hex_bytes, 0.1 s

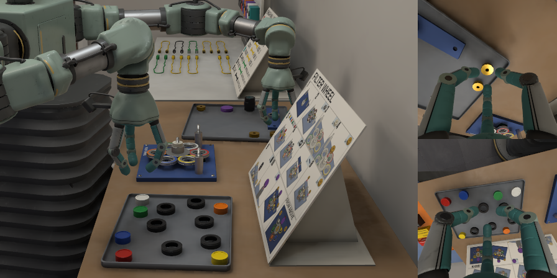R -138 440 1097, 0 100 0, 65 0 76, 37, tips 0 -27 146, 23 13 147, -23 13 147. L 194 513 1627, 0 100 0, 86 0 -50, 34, tips 0 25 147, 22 -13 146, -21 -12 146. Base. Camera 573, 0 33 94, 100 -1 0

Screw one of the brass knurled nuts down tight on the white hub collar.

800800800800800800BCD800800800800800800800800800801802860800800800C3F800800800800800800800800800800800800
